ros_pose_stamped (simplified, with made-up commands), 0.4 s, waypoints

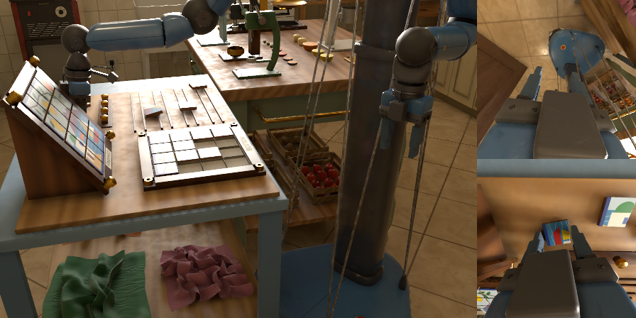R 586 -499 916, 13 -5 -99, -33 -94 1, 56. L 191 223 949, 0 0 -100, 0 -100 0, 56. Base. Camera 1085 626 1399, -62 -63 -46, -71 70 -1
right_pose: {position: {x: 0.5864, y: -0.4994, z: 0.9160}, orientation: {x: 0.983, y: -0.169, z: 0.071, w: 0.015}}
right_gripper: {position: 0.0563}
left_pose: {position: {x: 0.1905, y: 0.2230, z: 0.9489}, orientation: {x: -1.000, y: 0.000, z: 0.002, w: 0.001}}
left_gripper: {position: 0.0562}
base: {forward: 0.0000, left: 0.0000, turn_left: 0.000}

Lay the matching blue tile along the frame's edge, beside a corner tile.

right_pose: {position: {x: 0.5866, y: -0.4988, z: 0.9109}, orientation: {x: 0.983, y: -0.169, z: 0.072, w: 0.016}}
right_gripper: {position: 0.0463}
left_pose: {position: {x: 0.1904, y: 0.2231, z: 0.9489}, orientation: {x: -1.000, y: 0.000, z: 0.002, w: 0.001}}
base: {forward: 0.0000, left: 0.0001, turn_left: 0.000}
